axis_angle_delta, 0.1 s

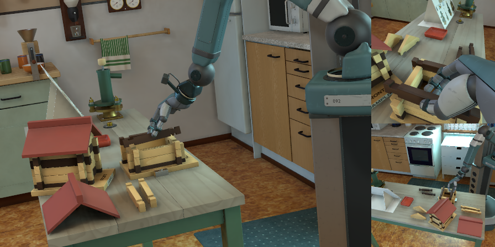R 42 -592 122, 47 -39 -79, -76 -64 -13, 12, tips 16 35 124, 23 62 125, 6 61 125. Base. Camera 1503 147 550, -89 -39 -24, -37 92 -11

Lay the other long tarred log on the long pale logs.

position: 0.0 0.0 -0.1; gripper: 0.0; thumb: 0.1 0.8 -0.2; index: 0.0 -0.4 -0.1; middle: 0.0 -0.4 -0.2
base: 0.0 0.0 0.0
